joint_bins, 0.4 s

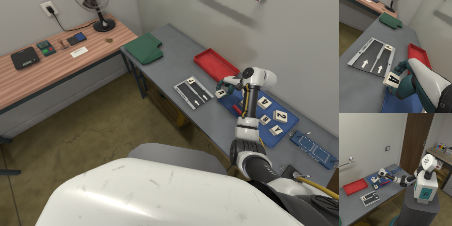R joints 27 11 88 38 -86 -28, 541 -208 83, -10 14 -98, 81 58 0, 35, tips 15 22 124, 24 72 125, 6 72 125, -10 43 56, -22 42 51. Torso joints 361. Base. Head 10 62. Camera 68 8 683, 44 8 -90, 17 -98 -1

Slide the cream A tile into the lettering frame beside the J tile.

144 96 107 106 122 109 54 128 125 129 128 129 129 128 129 128 128 129 128 128 128 128 128 128 128 128 128 128
